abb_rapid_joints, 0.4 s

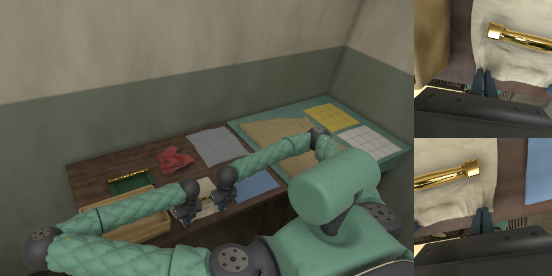R joints 83 25 -96 126 -101 86 -87, 514 57 15, 0 0 -100, 15 -99 0, 2. L joints 78 63 -93 140 76 -86 87, 489 229 15, 0 0 -100, 15 -99 0, 6. Torso joints 586. Camera -224 486 1073, 72 -32 -62, -35 -93 7
T_ROB_R: MoveAbsJ [82.7,25.1,-96.5,126.1,-101.5,86.5,-86.9], vmax, fine, tool0;
T_ROB_R: g_MoveTo 2.2;
T_ROB_L: MoveAbsJ [77.8,62.6,-92.8,140.2,75.6,-85.9,86.8], vmax, fine, tool0;
T_ROB_L: g_MoveTo 6.3;
Set_torso [585.8];

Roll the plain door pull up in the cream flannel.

T_ROB_R: MoveAbsJ [84.1,25.3,-94.4,125.3,-97.7,87.4,-88.3], vmax, fine, tool0;
T_ROB_R: g_MoveTo 5.0;
T_ROB_L: MoveAbsJ [79.7,62.6,-90.7,139.4,80.6,-87.4,85.5], vmax, fine, tool0;
T_ROB_L: g_MoveTo 5.2;
